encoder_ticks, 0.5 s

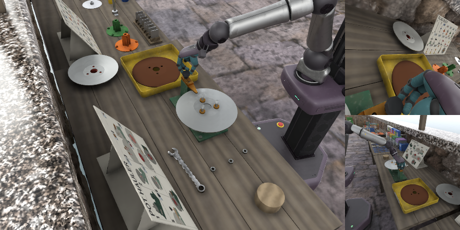R joints -23 30 -31 85 -10 39 41, 640 -53 928, -1 -1 -100, 80 -60 0, 11, tips 13 30 123, 21 65 125, 5 48 116, -10 43 56, -22 42 51. Torso joints 536. Base. Camera 915 860 1674, -16 -66 -73, -98 22 1
1789,2385,1690,3016,1935,2490,2517,11,13,30,123,21,65,125,5,48,116,-10,43,56,-22,42,51,536,0,0,2048

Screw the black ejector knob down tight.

1760,2410,1667,2983,1933,2520,2585,0,18,63,111,21,44,119,5,46,119,-10,42,56,-22,42,51,537,1,0,2048
